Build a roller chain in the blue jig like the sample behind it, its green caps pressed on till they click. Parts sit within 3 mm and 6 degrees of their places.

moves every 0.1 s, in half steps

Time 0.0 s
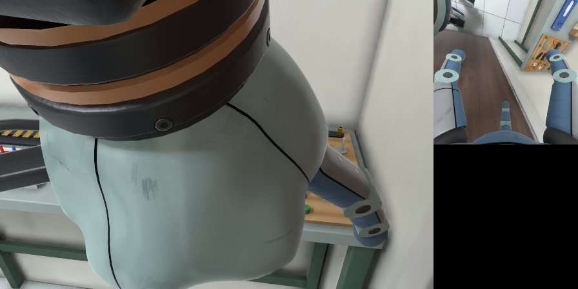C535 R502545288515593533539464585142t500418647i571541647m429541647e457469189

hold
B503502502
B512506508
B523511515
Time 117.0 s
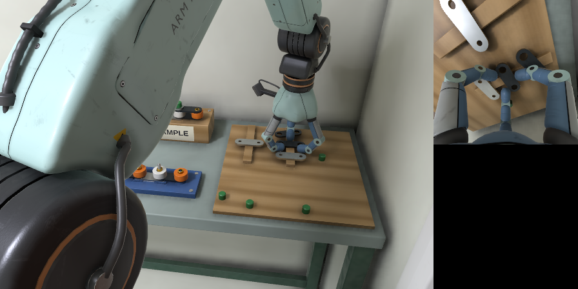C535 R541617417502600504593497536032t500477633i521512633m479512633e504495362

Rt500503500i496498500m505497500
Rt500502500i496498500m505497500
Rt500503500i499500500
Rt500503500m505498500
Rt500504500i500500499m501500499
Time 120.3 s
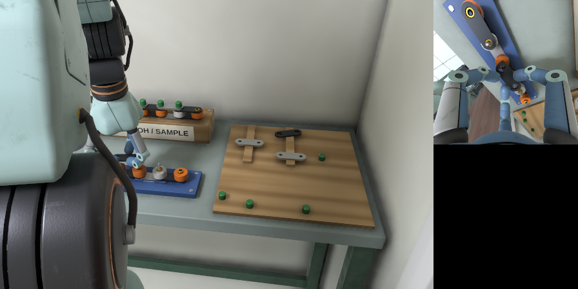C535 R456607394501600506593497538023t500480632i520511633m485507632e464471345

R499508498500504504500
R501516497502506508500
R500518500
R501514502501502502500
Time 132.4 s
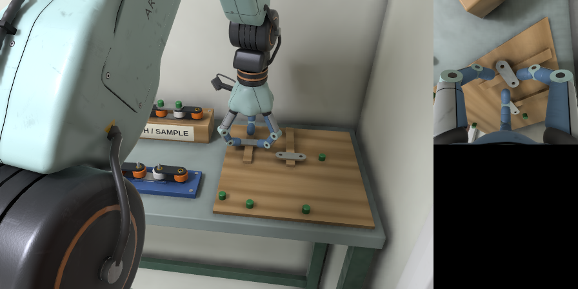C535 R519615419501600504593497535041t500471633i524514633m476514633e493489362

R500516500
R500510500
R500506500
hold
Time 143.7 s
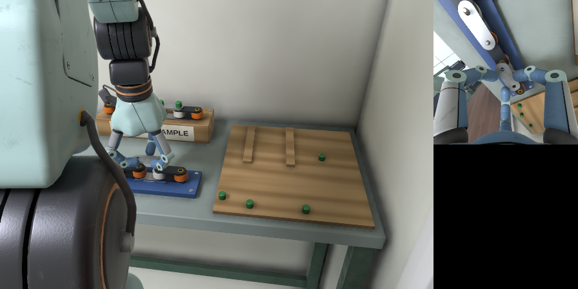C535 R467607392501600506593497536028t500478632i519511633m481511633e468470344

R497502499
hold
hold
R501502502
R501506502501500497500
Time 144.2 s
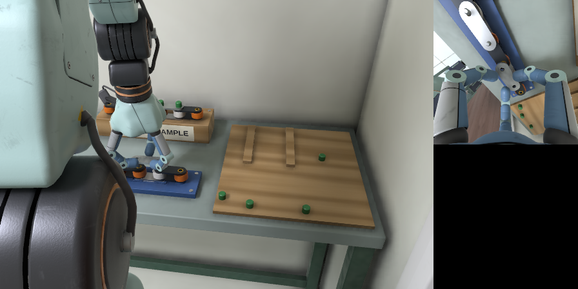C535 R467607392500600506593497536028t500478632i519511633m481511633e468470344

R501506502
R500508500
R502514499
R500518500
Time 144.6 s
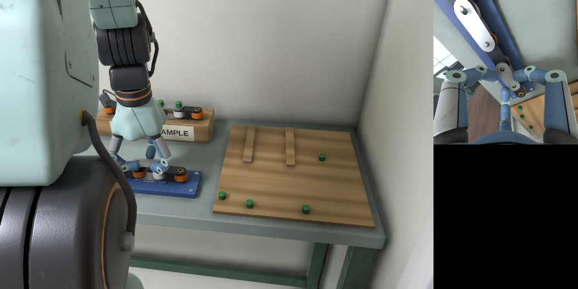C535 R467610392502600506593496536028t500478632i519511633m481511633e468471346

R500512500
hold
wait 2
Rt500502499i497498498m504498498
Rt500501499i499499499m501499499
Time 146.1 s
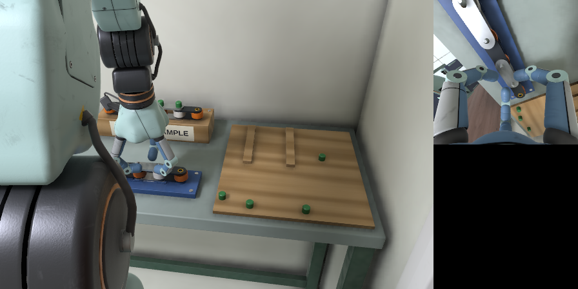C535 R469609392501600506591497542028t500479632i520511633m480511633e469471346

R538478487497468499500t500500499i498499499m502499499
R546486485497464499500t500500501i498499500m501499500
R550492483497462499500t500499500i497499499m503498499
R550496483497460499500t500501501i499500501m501500501
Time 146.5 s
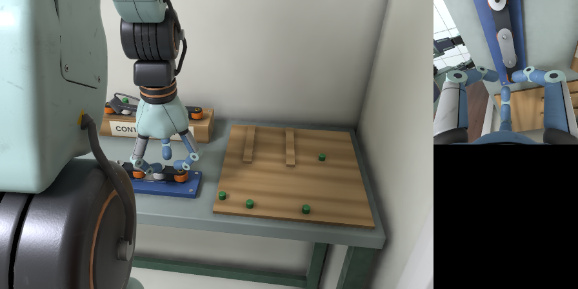C535 R479606388500600504576497565025t500479632i517510632m483510632e473469342

R550498483497460499500t500502499i498499499m502499499
R550500483497462499500t500501500i501500500m499500500
R550502483497462499500i501500500m499500500
R550506483499460498500
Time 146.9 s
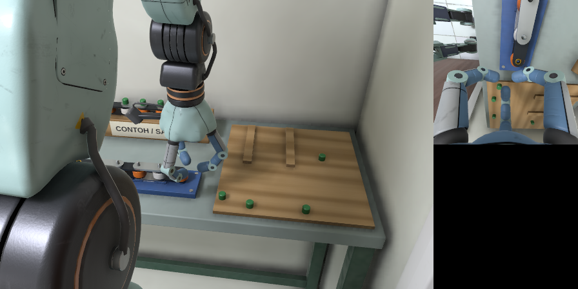C535 R490607384500600503554498584024t500480632i517510632m483510632e477469341

R549510481499460498500
R547514482497462499500
R546520485497464499500
R541526488497466499500
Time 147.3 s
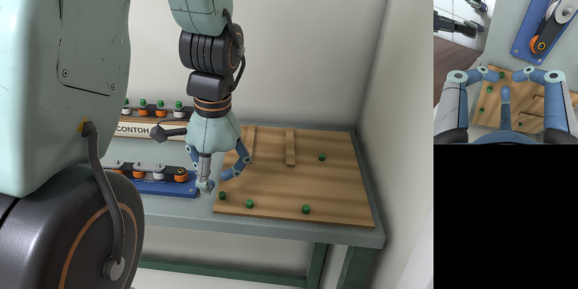C535 R500610380500600501528499596024t500480632i518510632m482510632e483470342

R527526491499472498500
R512524493499480498500
R504514498499490498500
hold
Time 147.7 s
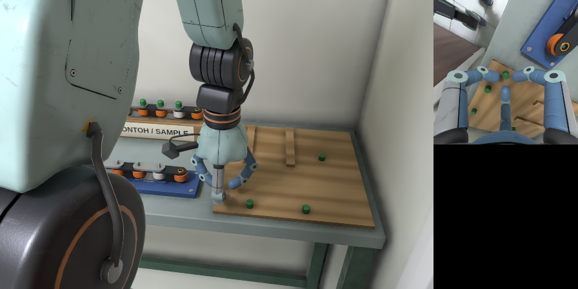C535 R502614379500600500516500599024t500480632i518510632m482510632e486473346

R500498500500500500500
hold
R500500500
R500502500
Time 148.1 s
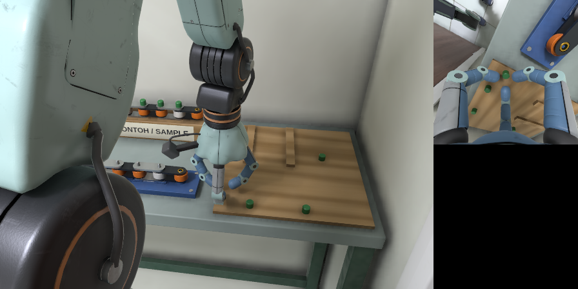C535 R503614379500600500516500599024t500480632i518510632m482510632e486473346

R500512500
R500522500
R500520500
R500512500
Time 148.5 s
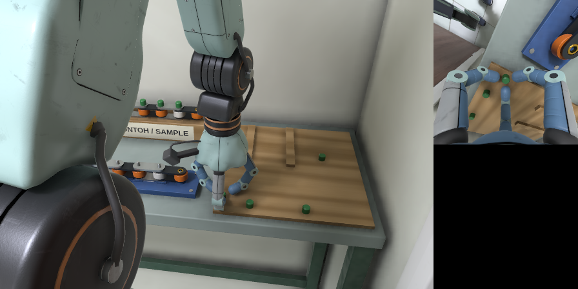C535 R503618379500600500516500599024t500480632i518510632m482510632e487475348

R500506500
hold
hold
Rt500505500i496498500m504498500
hold
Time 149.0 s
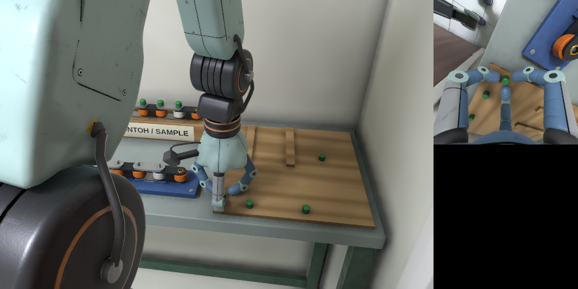C535 R503618379500600500516500599021t500482632i516509632m484509632e487476349

Ri496498500m504498500
Rt500504500i496498500m504498500
Ri496498500m504498500
Rt500504500i496498500m504498500
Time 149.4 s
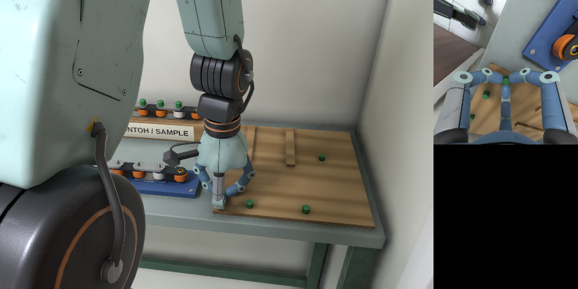C535 R503618379500600500516500599012t500487632i512507633m488507633e487476349

Rt500499500i500499500m501500500
Rt500502497i496497496m504497496
Rt500506495i491495492m509495492
Rt500509494i488494491m511493491
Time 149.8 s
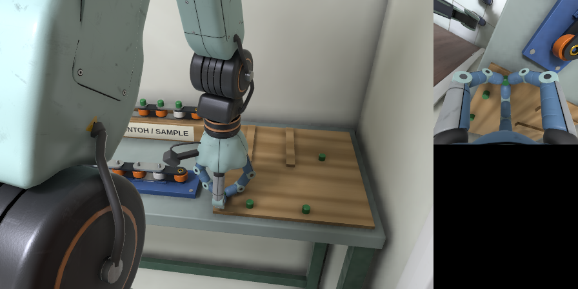C535 R503618379500600500516500599009t500487631i511506631m489506631e487476349

R500498500m510494493
R498490501t500507496
R492478502
R472460508
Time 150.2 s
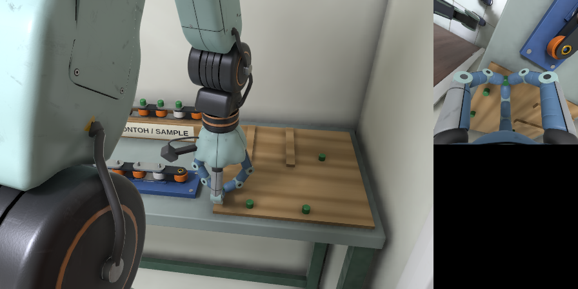C535 R501615380500600500516500599009t500488631i511507631m489506631e486474347

R449448515
R425452521
R412462526
R403472531
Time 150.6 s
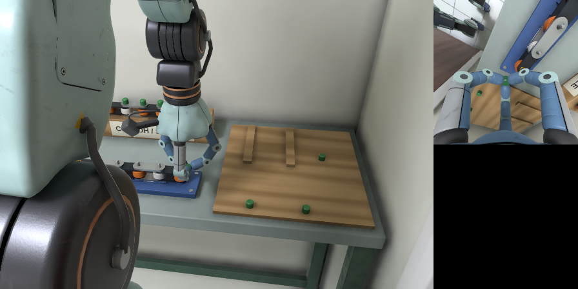C535 R485605385501600500516499599009t500488631i511507631m489506631e477469341

R399480531
R396488530
R398492529
R398498529
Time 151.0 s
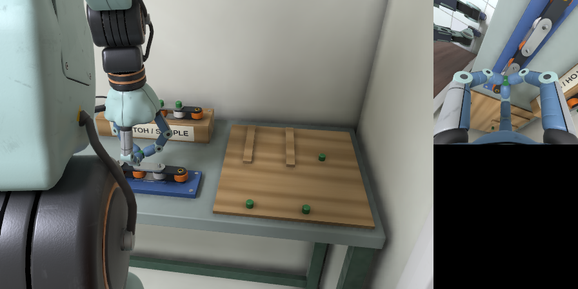C535 R462603391501600500516500599009t500488631i511507631m489506631e468469341

R400504530
R407512529
R420516524
R448518516
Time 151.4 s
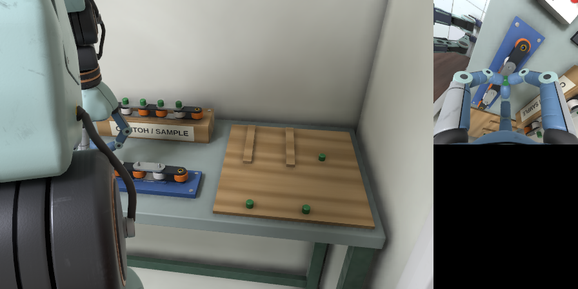C535 R443605397501600500516500599009t500488631i511507631m489506631e459472347

R475518509i490493493m511495493
R490510503
R497504499
hold
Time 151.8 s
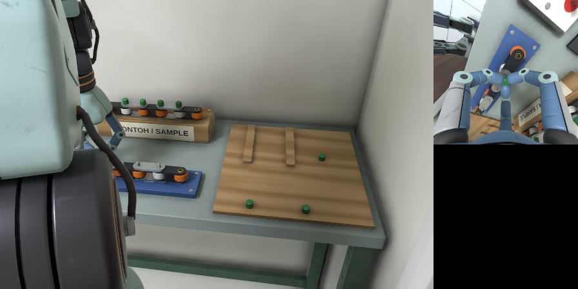C535 R441607398500600500516500599008t500488631i511506631m490506631e457474349

hold
R500502500
R500506500
R500508500
R501508502
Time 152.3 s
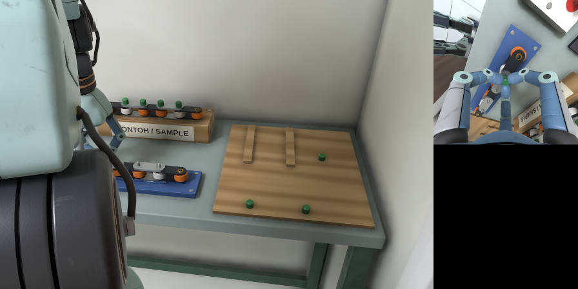C535 R441608398500600500516500599008t500488631i511506631m490506631e457475350

R501508502
R500510500t500505497i492495494m508495494
Rt500502499i497498498m503498498
Rt500499500i501500500m499500500
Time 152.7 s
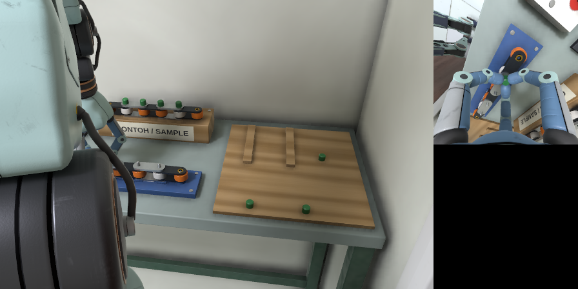C535 R441610398500600500516500599009t500487631i511506632m489506631e457476351

Rt500497500i503502500m497502500
Rt500496500i503502500m497502500
hold
Ri502501500m498501500
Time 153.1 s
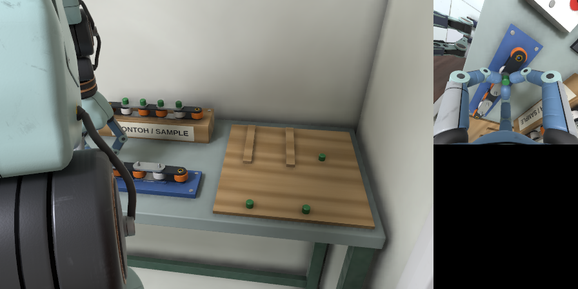C535 R441610398500600500516500599017t500483632i514508632m486508632e457476351

hold
R502498499t500497501i503502501m497502501
R510486497m497502501
R521474493
R552472484
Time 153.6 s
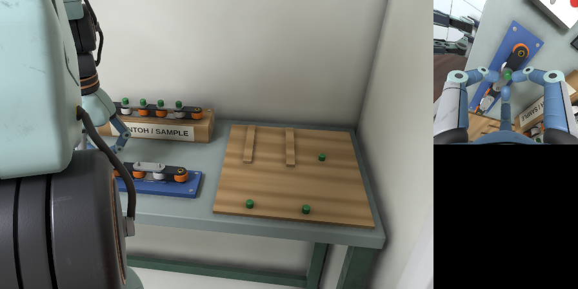C535 R443607397500600500516500599023t500480632i517510633m483510632e458474348

R579480474t500499500
R594486469
R595492470
R595496470
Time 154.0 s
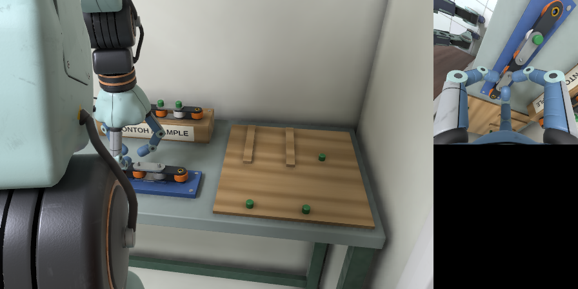C535 R462604391499600501516499599024t500480632i517510633m483510632e467469342

R594500469
R597502469
R597506469
R597508469
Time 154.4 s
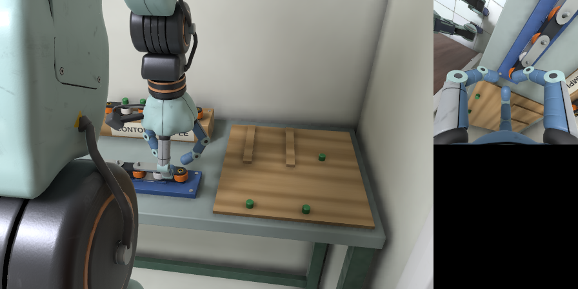C535 R483604384499600500516500599024t500479632i517510633m483510632e475467339

R595510470
R592516470
R592522470
R587530472
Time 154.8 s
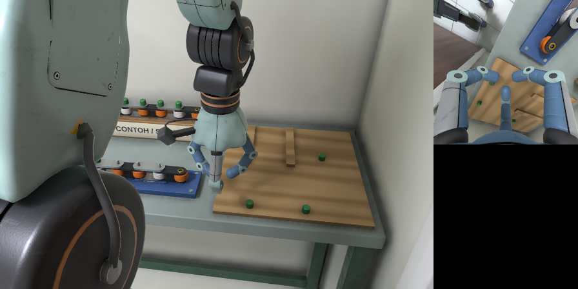C535 R504607377499600500516500599024t500479632i517510633m483510632e484469339

R572534478
R545532487
R520526494
R505514497
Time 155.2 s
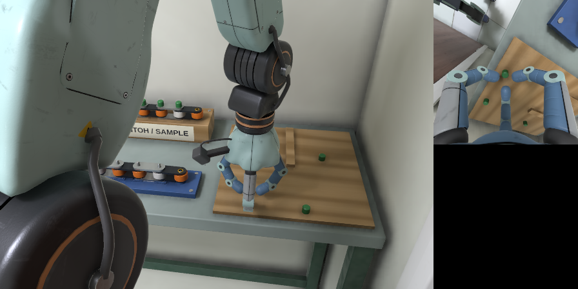C535 R515614373500600500516500599024t500479632i517510633m483510632e492473343

hold
hold
hold
R498512501
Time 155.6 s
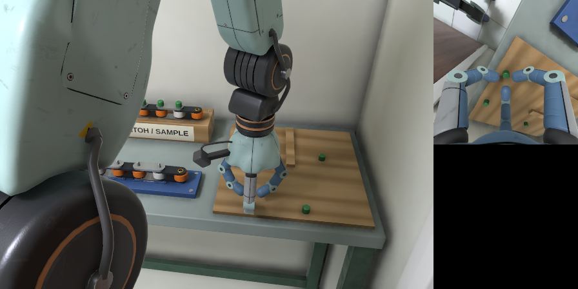C535 R515614373500600500516500599024t500479632i517510633m483510632e492473343

R498522501
R500520500
R500512500
hold
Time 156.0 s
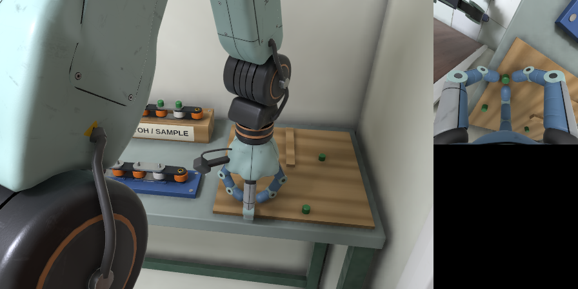C535 R515618373500600500516500599024t500479632i517510633m483510632e494476346

hold
Rt500505500i496498500m504497500
hold
Rt500505500i496497500m504497500
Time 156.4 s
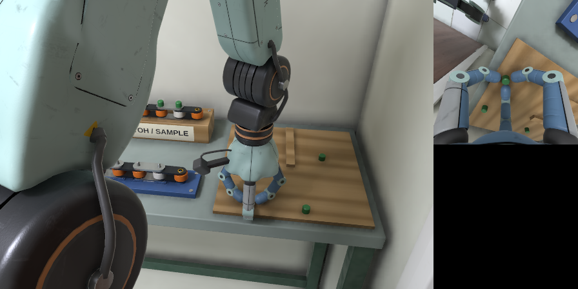C535 R515618373500600500516500599018t500483632i515509633m485508633e494476346

Rt500504500i496497500m504498500
Rt500504500i496497500m504498500
Rt500504500i495498500m505498500
Rt500501499i497499498m503499498
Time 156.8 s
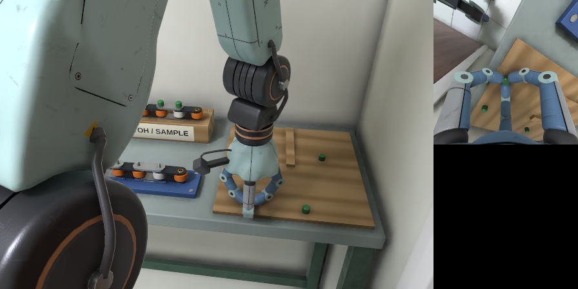C535 R515618373500600500516500599010t500487633i512507634m489507634e494476346

Rt500504496i493496494m507496494
Rt500507494i489493490m511493490
Rt500508494i488493490
Ri489494492
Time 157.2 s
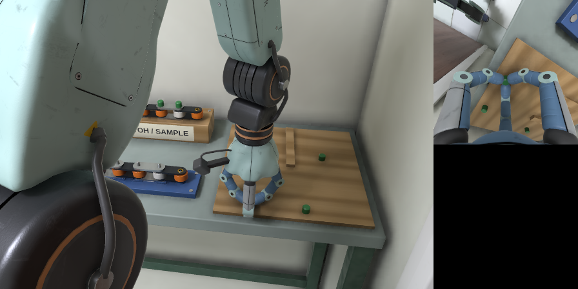C535 R515618373500600500516500599008t500487631i511506632m489506631e494476346

R498490501
R493478504
R473462509
R450450517
